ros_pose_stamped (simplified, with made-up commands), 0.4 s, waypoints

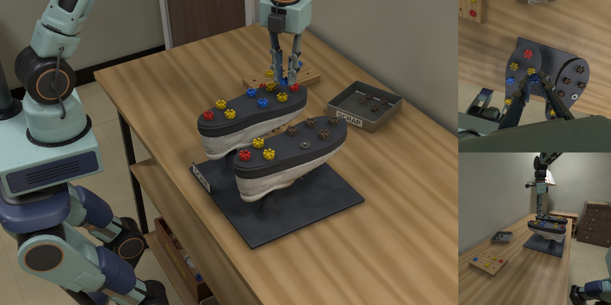R 530 -164 267, 0 1 -100, 62 -79 -1, 22. Base. Camera -14 -1314 1044, 26 74 -62, 93 -37 -6
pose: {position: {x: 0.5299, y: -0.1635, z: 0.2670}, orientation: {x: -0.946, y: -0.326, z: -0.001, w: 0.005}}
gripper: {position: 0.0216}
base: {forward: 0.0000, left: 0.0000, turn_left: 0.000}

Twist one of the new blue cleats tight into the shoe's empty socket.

pose: {position: {x: 0.5050, y: -0.2847, z: 0.2649}, orientation: {x: -0.931, y: -0.364, z: -0.004, w: 0.002}}
gripper: {position: 0.0000}
base: {forward: -0.0001, left: -0.0002, turn_left: 0.000}
